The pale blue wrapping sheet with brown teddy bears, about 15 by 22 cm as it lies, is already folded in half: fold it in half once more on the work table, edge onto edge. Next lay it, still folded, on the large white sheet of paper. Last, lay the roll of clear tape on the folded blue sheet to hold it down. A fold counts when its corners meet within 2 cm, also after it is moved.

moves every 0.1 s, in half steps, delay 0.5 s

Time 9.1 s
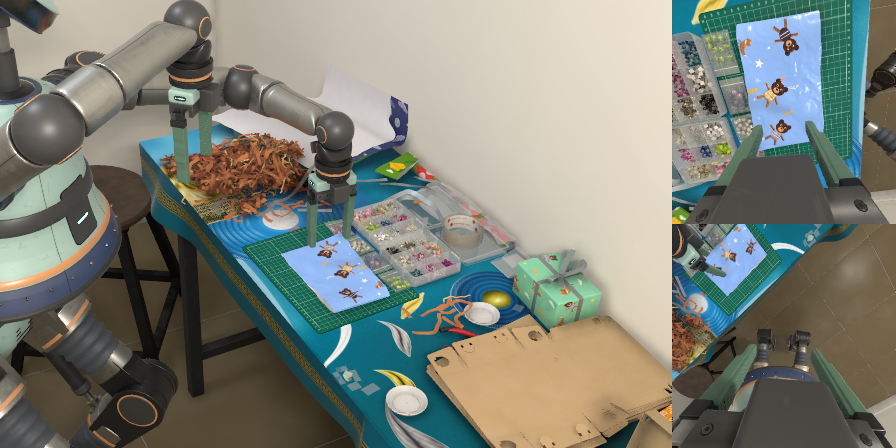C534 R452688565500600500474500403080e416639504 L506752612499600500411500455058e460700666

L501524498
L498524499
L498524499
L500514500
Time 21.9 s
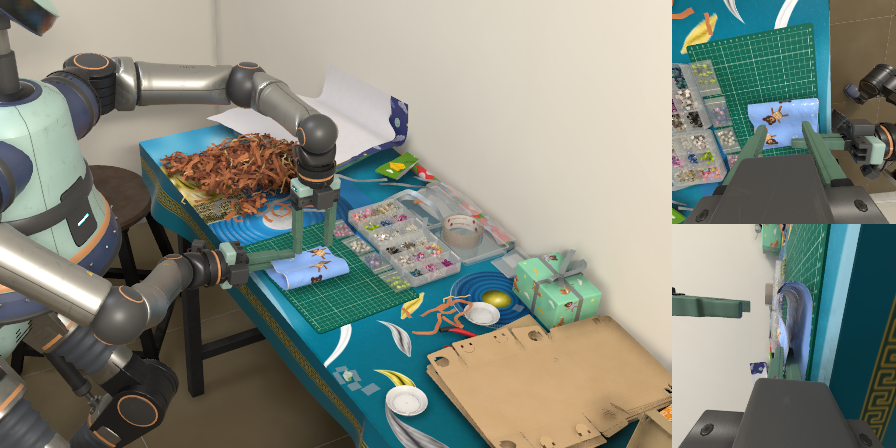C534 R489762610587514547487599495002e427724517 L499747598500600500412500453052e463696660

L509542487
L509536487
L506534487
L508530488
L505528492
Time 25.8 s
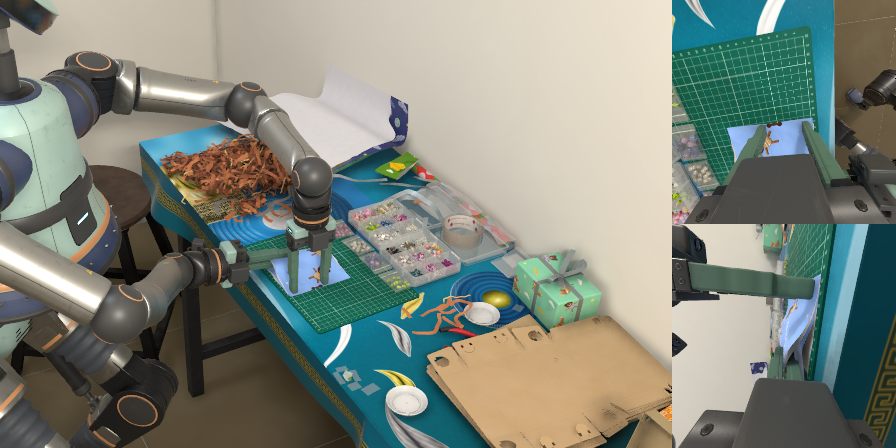C534 R488761610587514547487599494007e428724517 L498763590500600500412500453052e464703653

R479496489
R457494475
R445492467
R441490462
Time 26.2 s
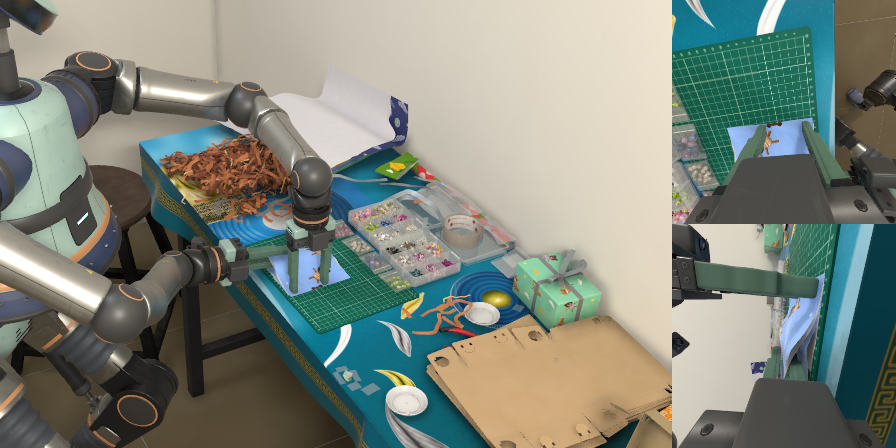C534 R488760610587515547486599494009e428723517 L498763590500600500412500453052e464703653

R445490448
R454490430 L500504500
R466490412 L500482500
R477490402502500501500e473468412 L501460506
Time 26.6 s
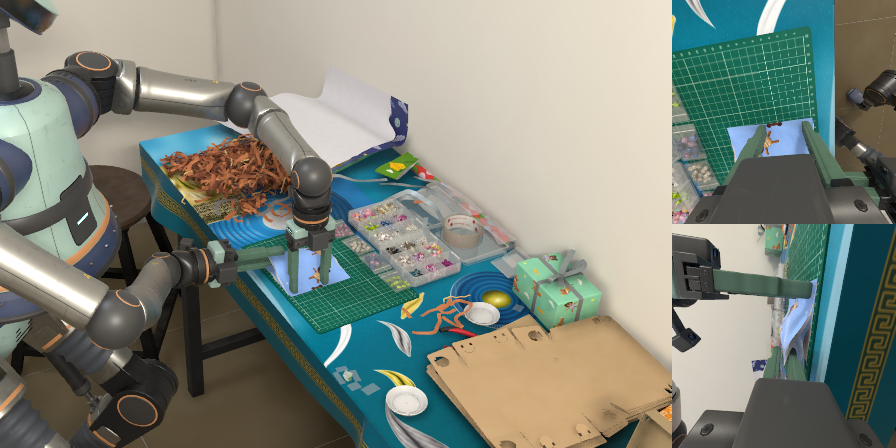C534 R482759606587515547486599494009e427723513 L498763590500600500412500453052e464703653

R490488401506498502500 L507452526
R499488397511496502500 L513460551
R509488397517496504500 L514482564
R515486398520496506500 L512502562
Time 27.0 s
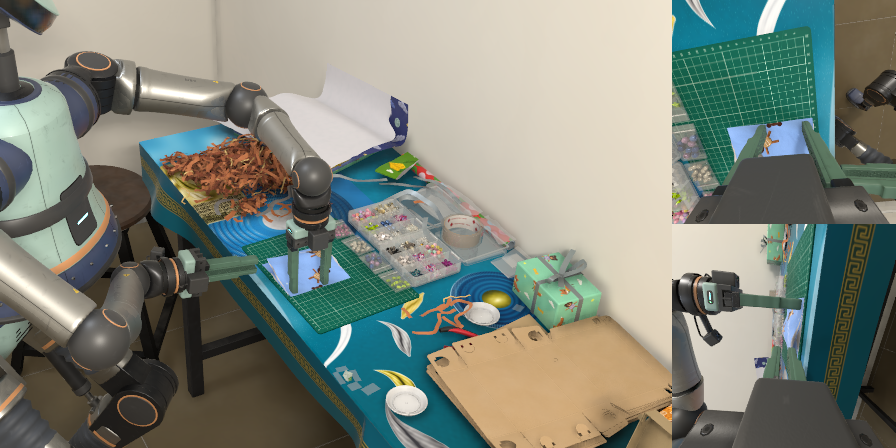C534 R471757594587515547486599494009e424723501 L498763590500600500412500453052e464703653

R519488403520494506500 L506524542
R522486398522494507500e431460437 L502538523
R522486398522494507500e433464448 L497542508
R521486397522494507500e437468457 L497540505
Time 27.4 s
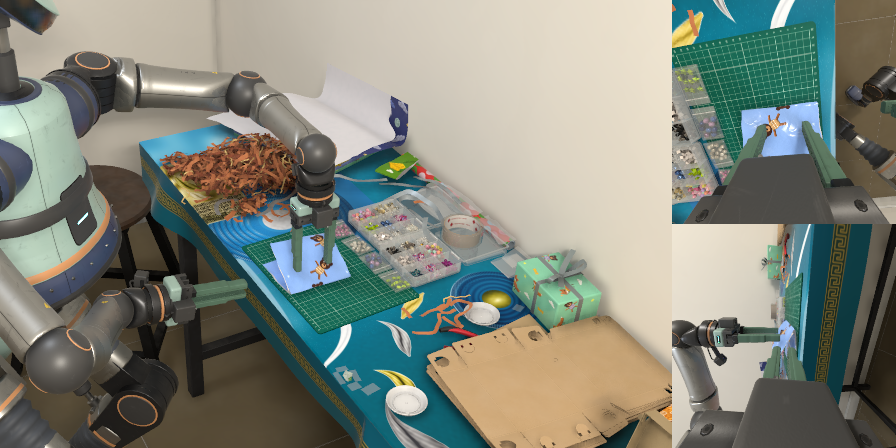C534 R469754572586514549485599500009e416715481 L500754597500600500412500453052e463699658

R520486401522494507500e448470469 L498522503e499504502
R520484401523494508500 L498508499e501498498
R519484403523494508500e466478483 L496506481e507498485
R520484406523494505500e473484487 L491504461
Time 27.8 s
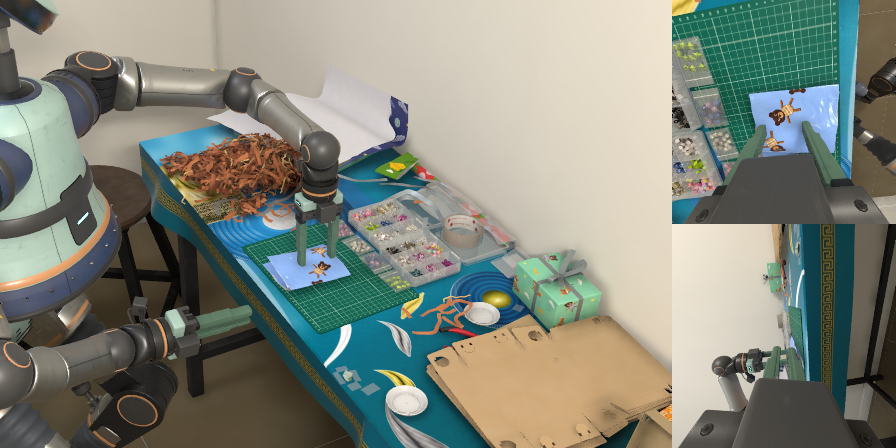C534 R473751550583510555480597514009e401706465 L501759605500600500412500453052e461701664

R517488418520494506500e481492493 L488504448
R513490435516494505500e490494496 L488504445
R508494462 L488504445
L488504448
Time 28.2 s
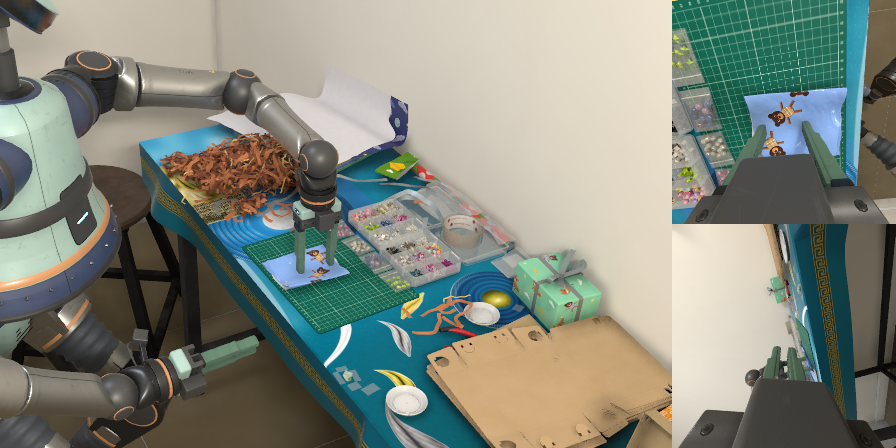C534 R477748528581505559474592528009e390699457 L500763605500600500412500453052e460702665

R502500501502500501500 L488504448
L488504445
L488504445
L488504452
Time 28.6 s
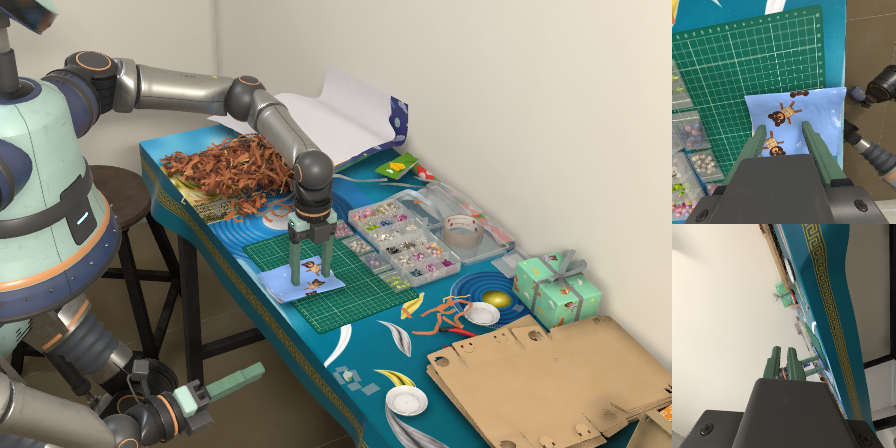C534 R480746511578500562469587538009e385697455 L498763594500600500412500453052e463702658

L493504470
hold
hold
hold
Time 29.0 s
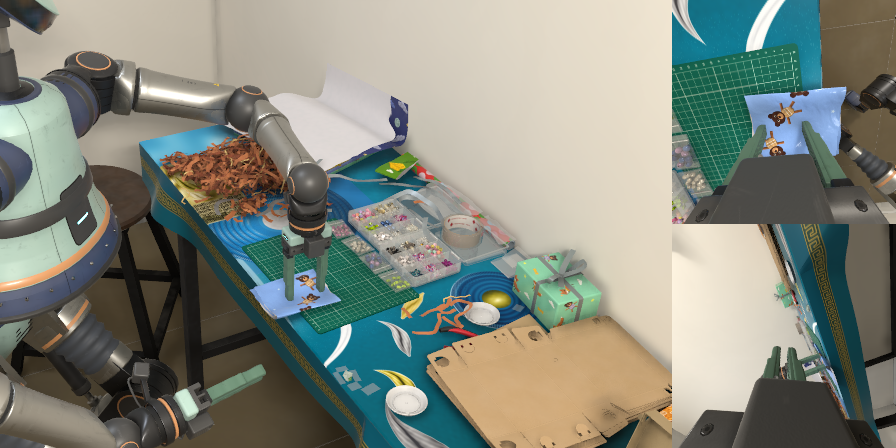C534 R481746511578500562469587539009e386697455 L496763583500600500412500453052e465703649

L498474499
L499444497500502500518
L495426490502508489500
L487432483502516478500
L483452475504524467500
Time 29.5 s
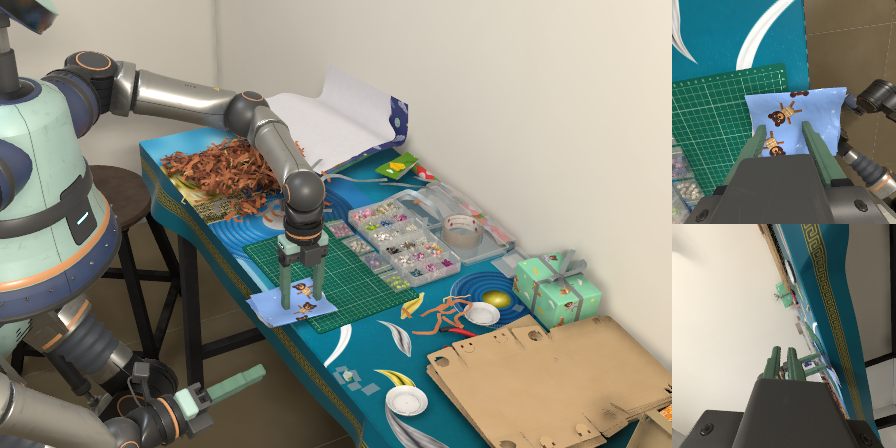C534 R481746511578500562469587539009e386697455 L495763578500600500412500453052e465703643

L481478471506528461500
L478492467505532458500e503484492
L478496467505532458500
L478496467505530458500
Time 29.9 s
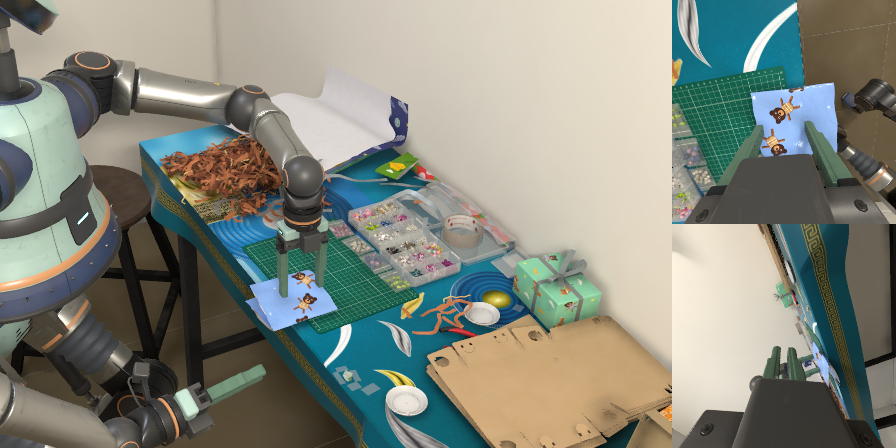C534 R481746511578500562469587539009e386697455 L494753577503600500411503455064e466699643

L477494466505530458500
L478494467505530458500
L477498466506530457500
L477506469505528456500
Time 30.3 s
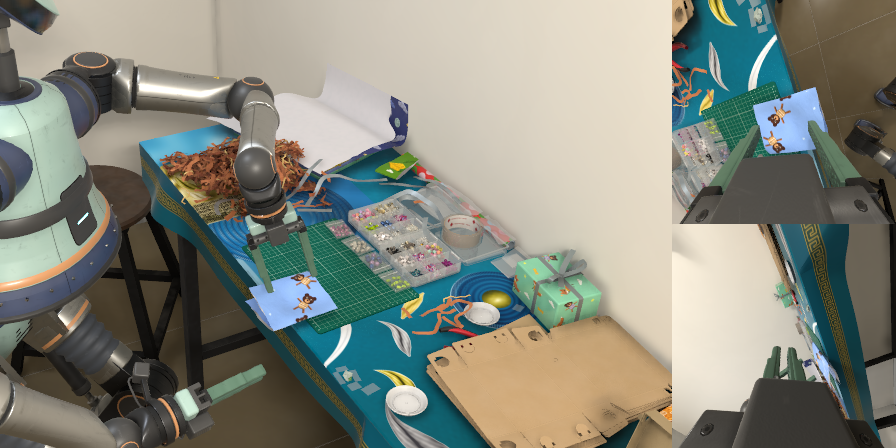C534 R481746511578500562469587539009e386697455 L490747571531595501408530474070e467695642

L478516472503526454500
L481536478500520452500
L485554486495512452500
L490560494494506458500e482552450
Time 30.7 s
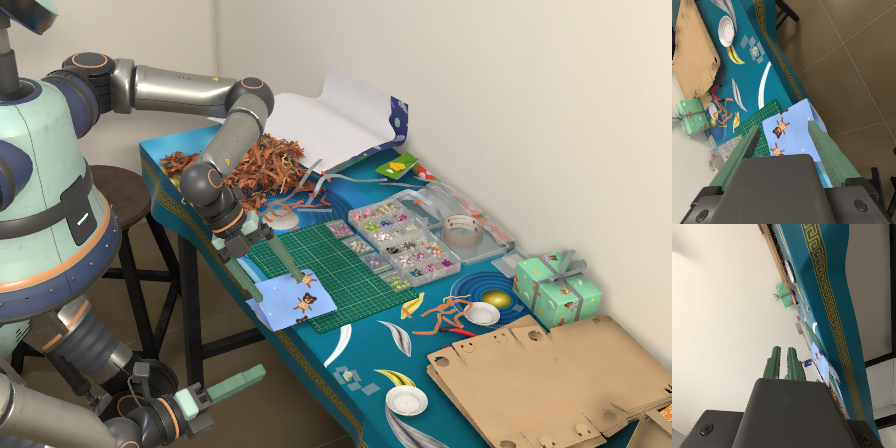C534 R481746511578500562469587539009e385697455 L485746564559581494419558495070e467694637

L491554499494502465500
L496530500496500481500
hold
L502500501500500500500
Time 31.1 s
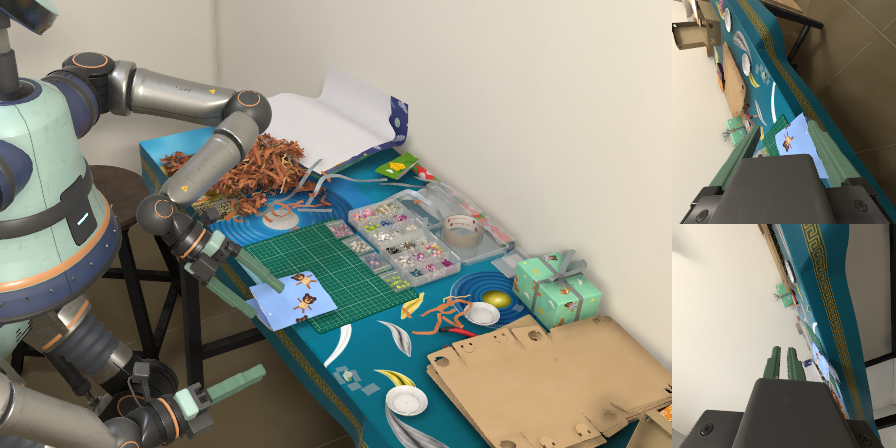C534 R481746511578500562469587539009e385697455 L481750558581557483444582510070e466697629

hold
L503500502
L510500514
L519500526
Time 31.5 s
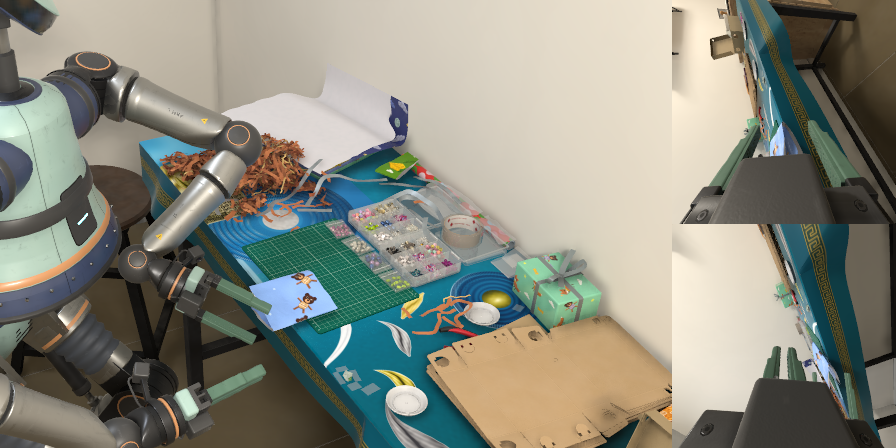C534 R481746511578500562469587539009e385697455 L479760558592534479466594508070e463707620

L523500534
L525500535
L523500534
L521500530
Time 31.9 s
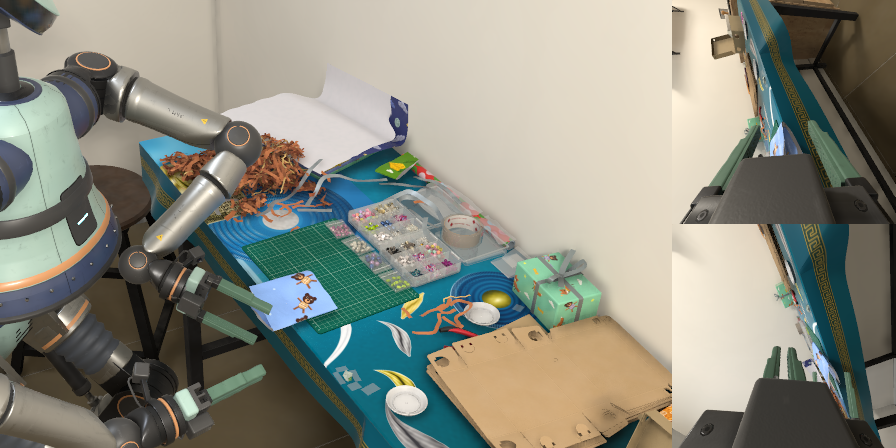C534 R481746511578500562469587539009e385697455 L479760558592534479466594508070e463707621

L513500517e505486515
hold
hold
L500502500500500500460
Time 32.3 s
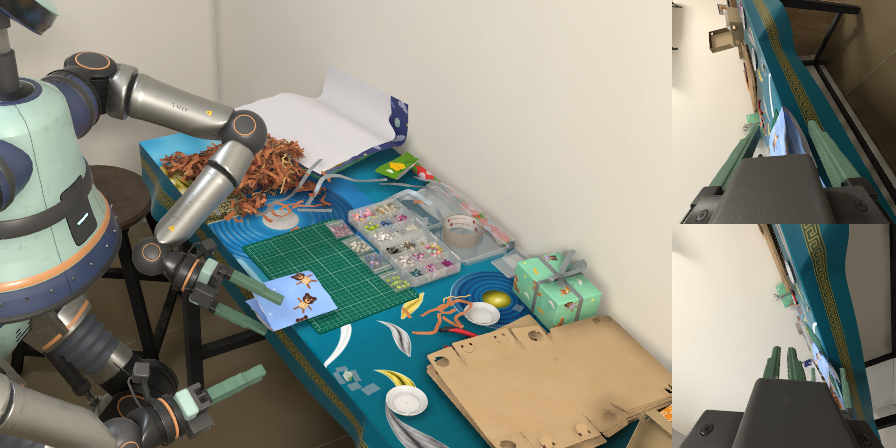C534 R481746511578500562469587539009e385697455 L484760565592534479466594508070e465705628

L500500500500500500460
L500500500500500500460
L500500500500500500460
L500500500500500500460
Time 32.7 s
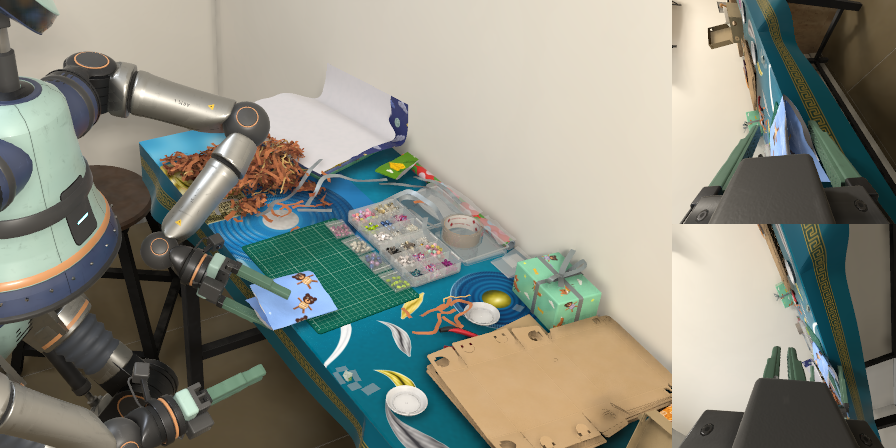C534 R481746511578500562469587539009e386697455 L487760568592534479466594508070e465703632

L500500500500500500462
hold
hold
hold
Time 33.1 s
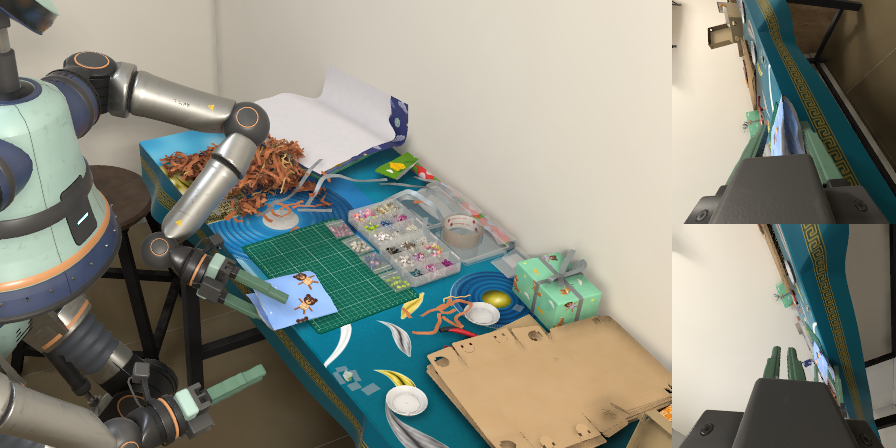C534 R481746511578500562469587539009e386697455 L487760568591534479466594508043e465703632

hold
hold
hold
L502472501
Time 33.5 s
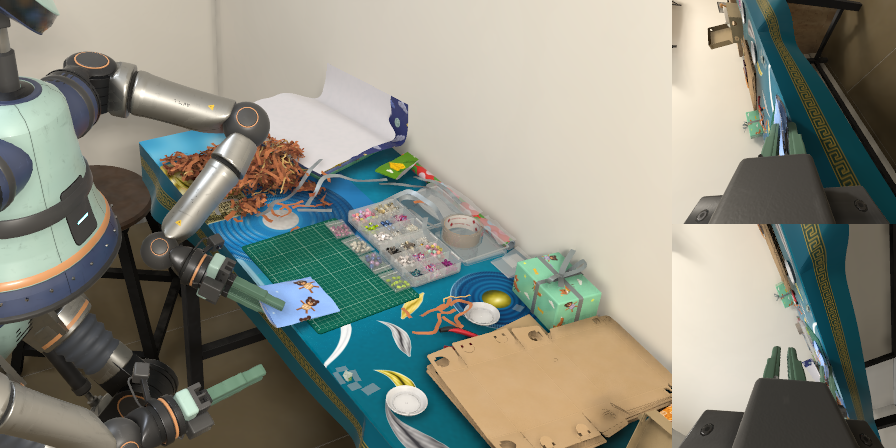C534 R481746511578500562469587539009e386697455 L487760568591534479466594508007e465703632

L504440500
L519414503
L535402508e506430535
Re500500500 L546402532500498500500e503420562
L543416558501498503500e492430590
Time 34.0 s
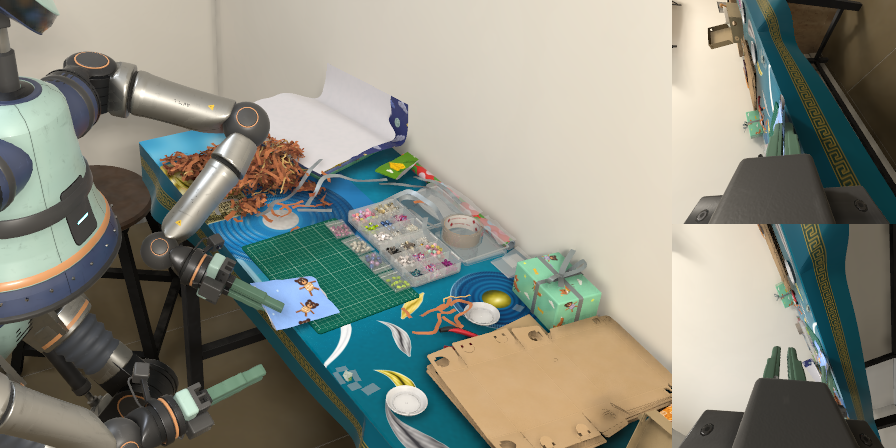C534 R481746511578500562469587539009e386697455 L487760568591534479466594508002e465703632

L538438586501498503500e480446613
L531456608501496503500e466454628
L526470616500496504500e449466629
L524476619501496506500
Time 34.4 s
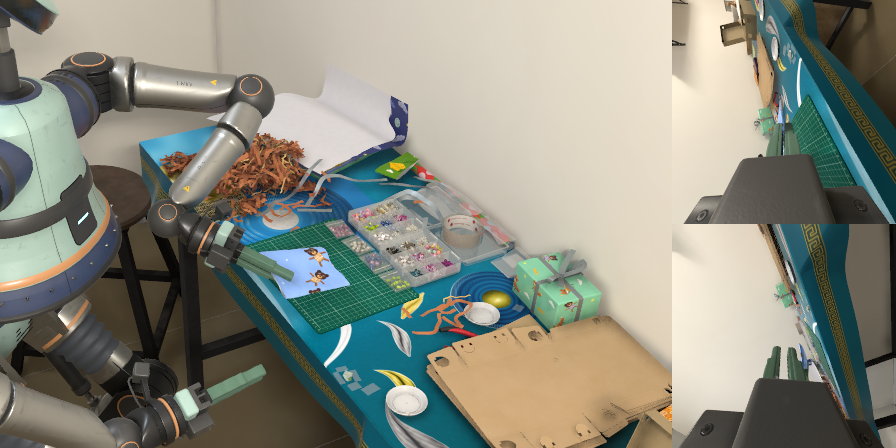C534 R481746511578500562469587539009e386697455 L492741570591535479466594508002e467691638

L524478619501496506500e411508640
L524476619501494506500e397522629
L522476621501494506500
L518478621501494506500
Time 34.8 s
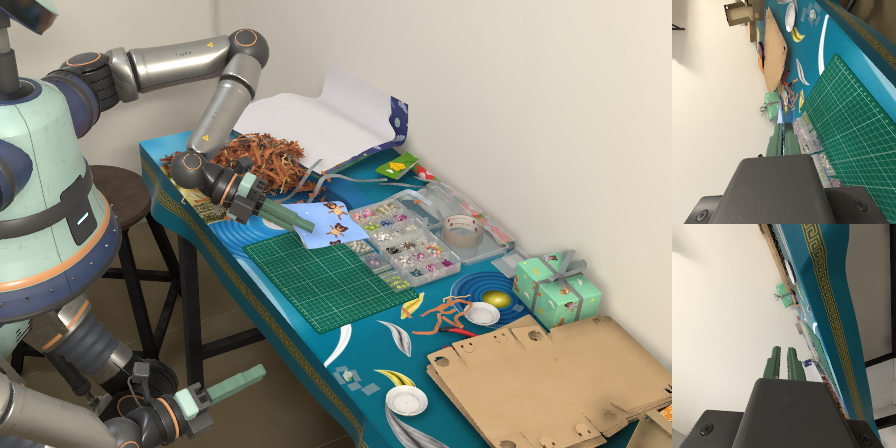C534 R481746511578500562469587539009e385697455 L499728590591537481464593507002e463679660

L514482623501494506500
L509484624501494506500
L501488624501492506500
L494490624501492506500
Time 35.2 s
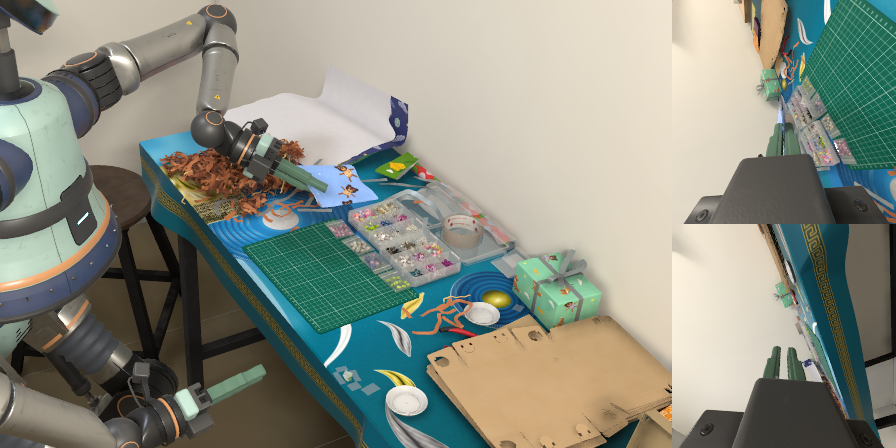C534 R481746511578500562469587539009e386697455 L504723615590541484460591507002e445678690

L487494625501492506500
L480498625502490508500
L474502623502490508500
L469506623502490508500e417518492
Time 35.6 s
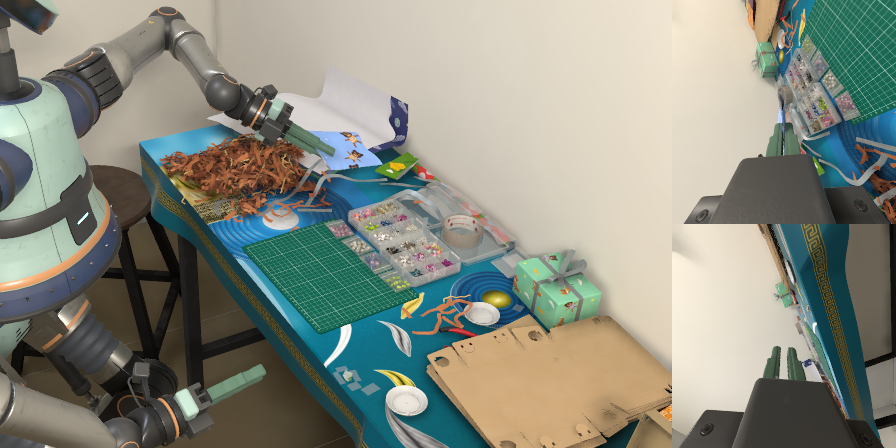C534 R481746511578500562469587539009e386697455 L506719641588545488455589506002e417688707

L465508622500490507500e425514488
L463508621500488507500e435508487
L461508620502488508500e446502487
L464508617502490508500e457498489
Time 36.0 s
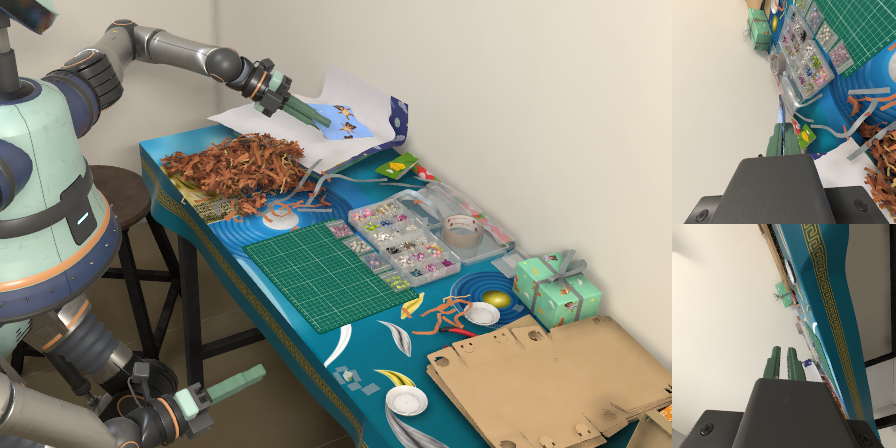C534 R481746511578500562469587539009e386697455 L503718668587550494450587503002e394697711

L463510618502490508500e466500490
L463510618500490507500e477502492
L463510618500490507500e489502495
L465514611502490508500e497504498
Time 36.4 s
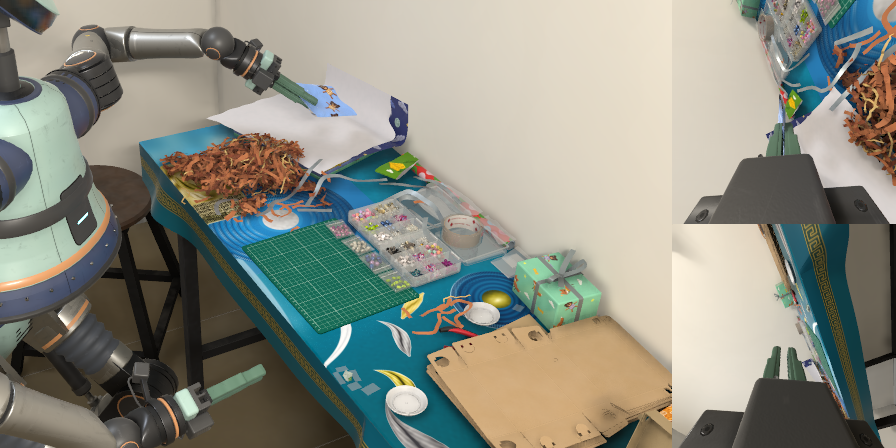C534 R481746511578500562469587539009e386697455 L495720694584554500446584499002e377700708

L473528580501492506500e497506498
L485540545
L493530519502498501500
hold
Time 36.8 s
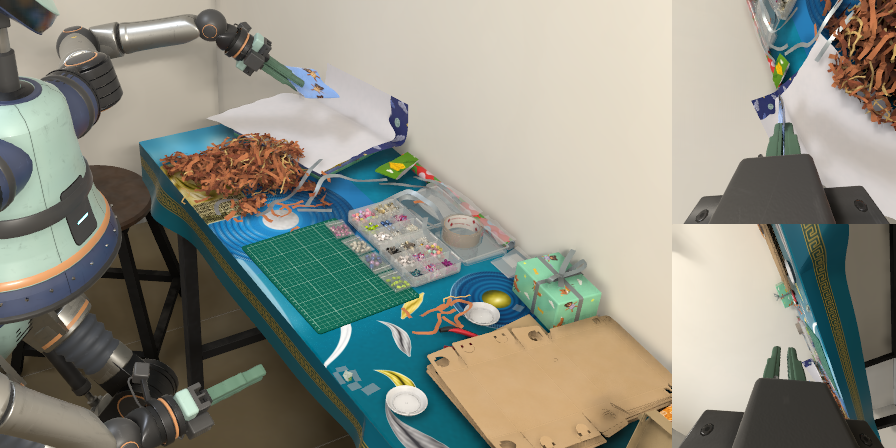C534 R481746511578500562469587539009e386697455 L487722720581559506442581495002e370700706

L500500500
hold
hold
hold
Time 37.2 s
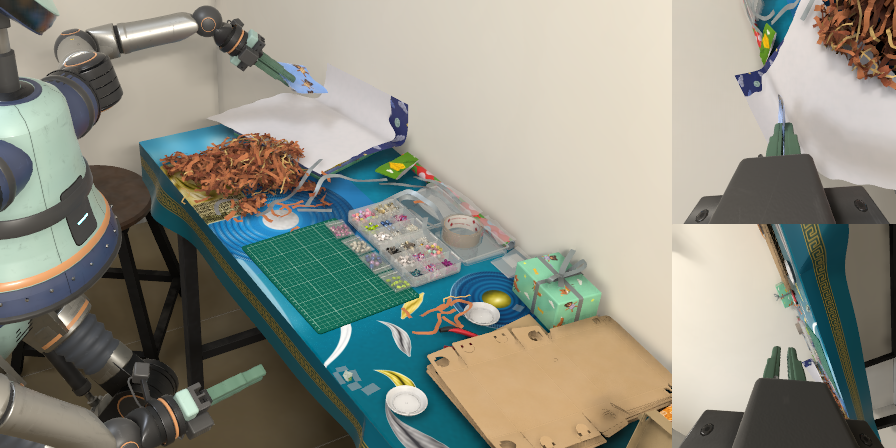C534 R481746511578500562469587539009e385697455 L483728734579561509439579492002e369701705

L500522500
L500544500
L500554500
L498552499
L498546499
L500540500e502514497
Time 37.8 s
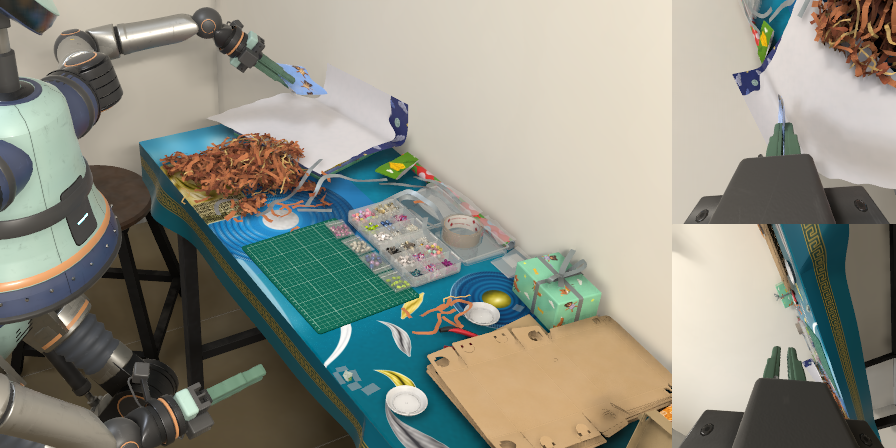C534 R481746511578500562469587539009e385697455 L483729735579561510439579493002e368702705

L500534500e504514498
L500530500e501508498
L498520499e503506499
hold
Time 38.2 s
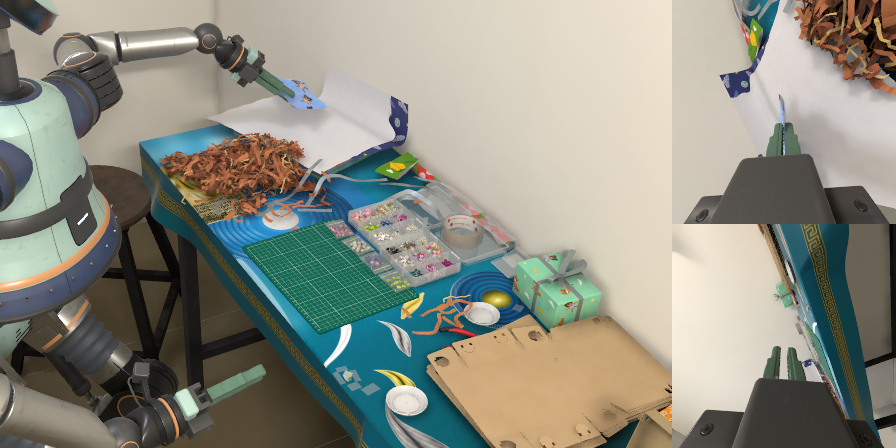C534 R481746511578500562469587539009e385697455 L483739734579561510439579493002e368703705

hold
hold
L500500500499500502540
L500500500499500502540
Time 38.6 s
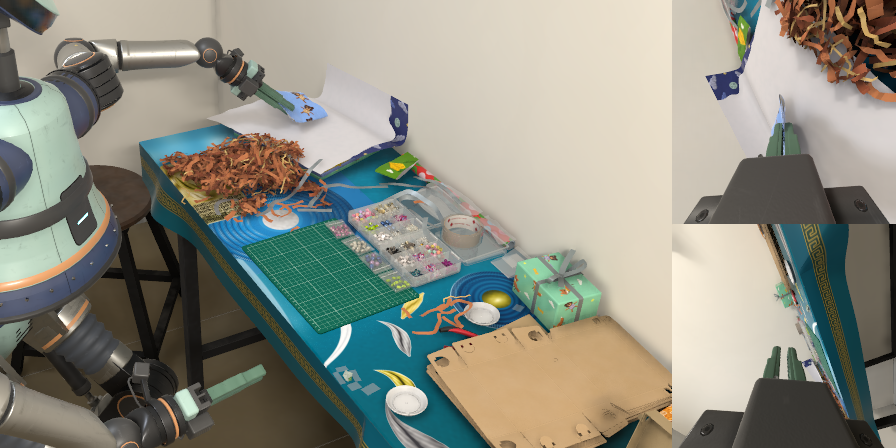C534 R481746511578500562469587539009e386697455 L483747734579561510439579493002e368706704

L500500500500500500537
hold
L500500500
hold
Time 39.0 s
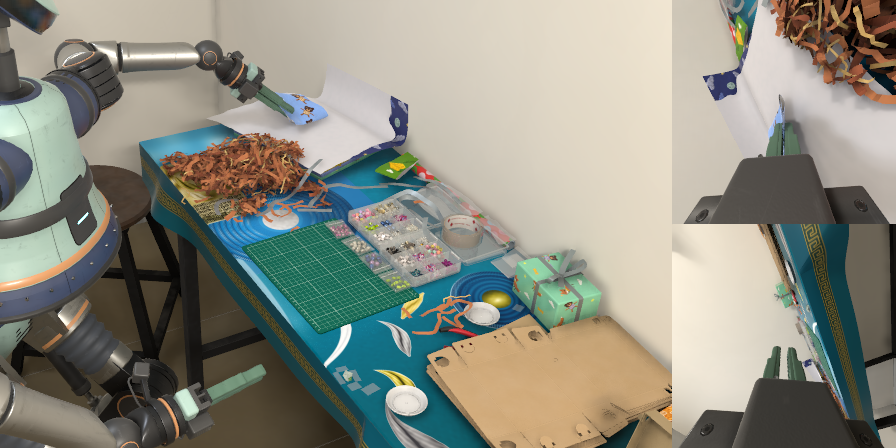C534 R481746511578500562469587539009e386697455 L483748734578561510439579493003e368706704

hold
hold
L492496495
L477492488
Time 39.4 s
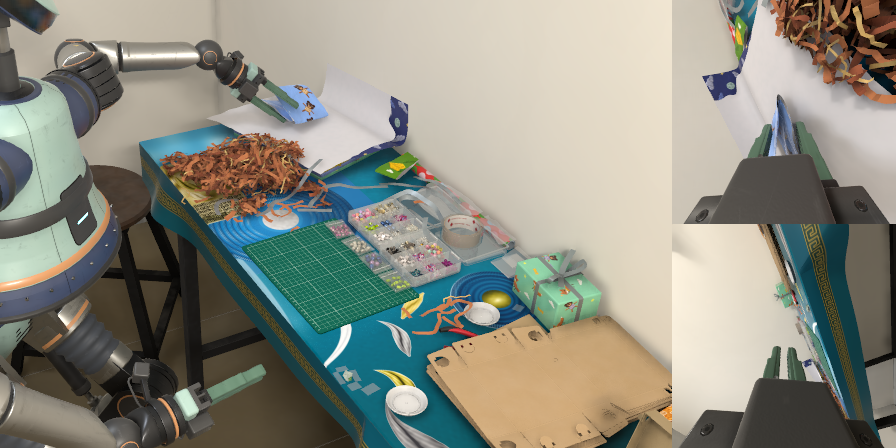C534 R481746511578500562469587539009e386697455 L483748734578561510439579492039e368706704

L465490480
L462488478
L464478475
L467462470
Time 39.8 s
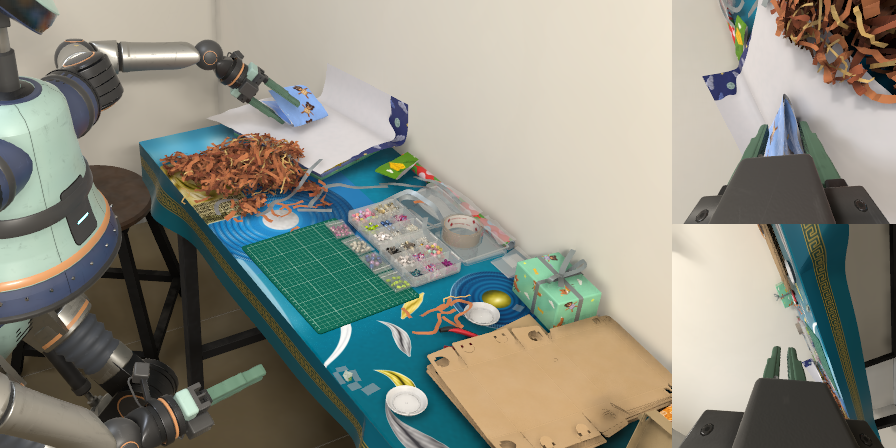C534 R481746511578500562469587539009e386697455 L482747734578561510439579492045e368706704

L476444459e471486486
L492426450e483482494
L509426442e498478503
L523438430e513478513
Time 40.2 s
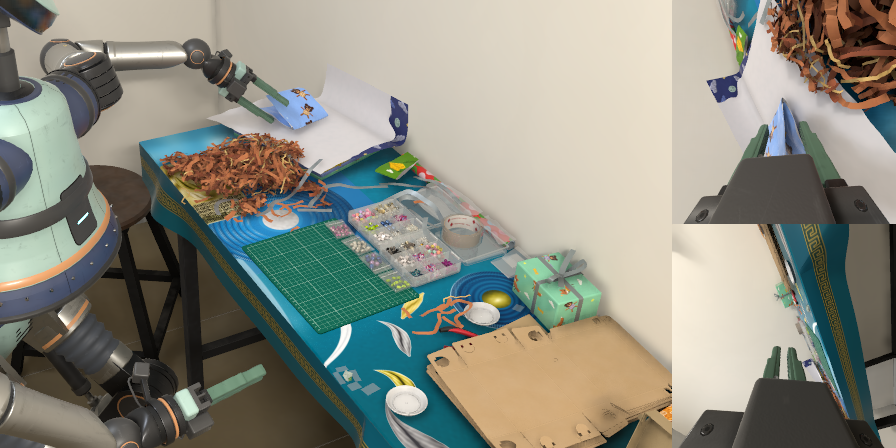C534 R481746511578500562469587539009e386697455 L474744729578561510439579492045e359704700

L531450429e524482518
L527462439e527486517
L519476460e519494512
hold
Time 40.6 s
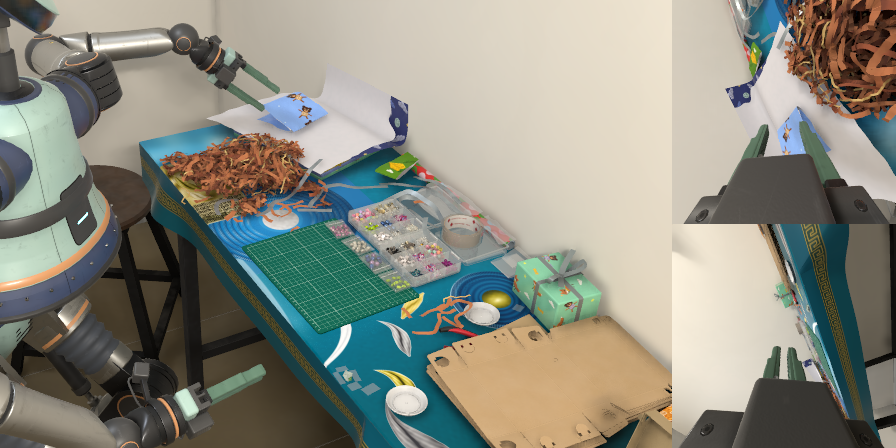C534 R481746511578500562469587539009e386697455 L471732721578562510439579492045e355702699

hold
L500500500
hold
hold
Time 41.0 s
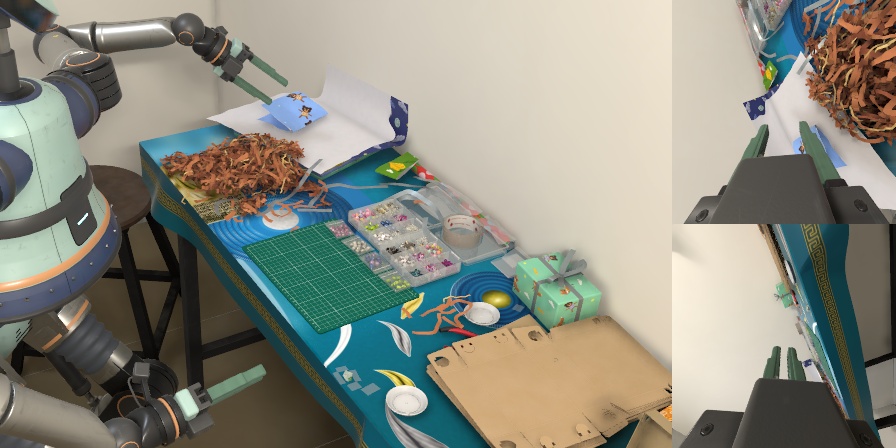C534 R481746511578500562469587539009e385697455 L477722707578562510439579493045e359698702

L520502480491494499500
L541502458481488500500
L561502434471482501500
L573504419466476502496e602496534
L581504410461474501500e622496528
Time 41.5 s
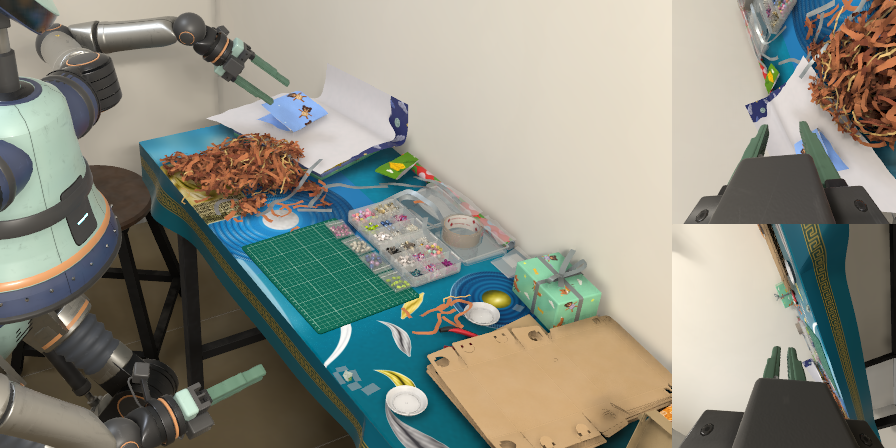C534 R481746511578500562469587539009e385697455 L477721706578562510439579492045e360697702

L583504411458472502500
L582504412460474500500
L584508409461474501500
L581512410461474501500
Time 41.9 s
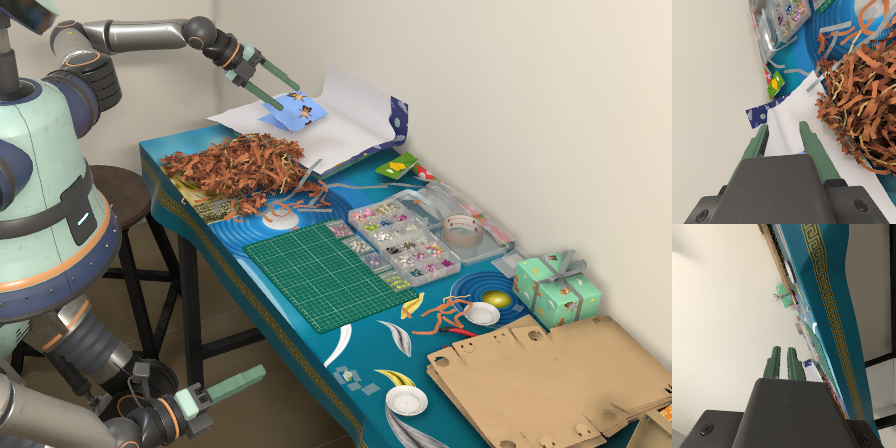C534 R481746511578500562469587539009e385697455 L485721698577563508440577478045e369696706

L582516408461474501500
L581518410464476501500
L580522411465476499500
L580526411465478499500
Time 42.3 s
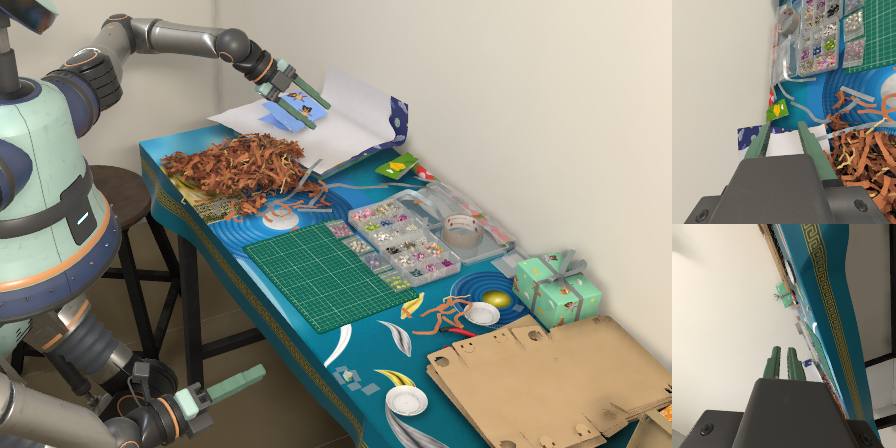C534 R481746511578500562469587539009e386697455 L503722679575565504447565446041e396693711

L579528413467478500500e594484439
L579528413468478501500
L581528414468480501500
L578534415468480501500
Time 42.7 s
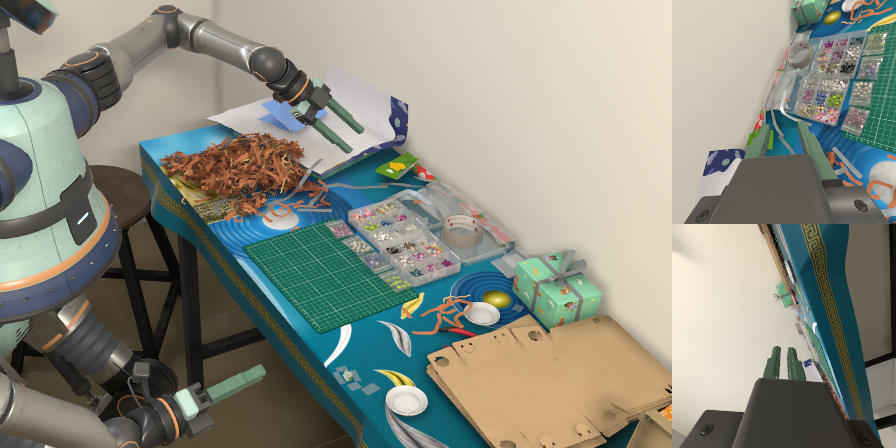C534 R481746511578500562469587539009e385697455 L520725660574567500458546422041e421686706

L574530421469480500500
L561524434475484498500
L543518454482488498500
L525508476e518504471
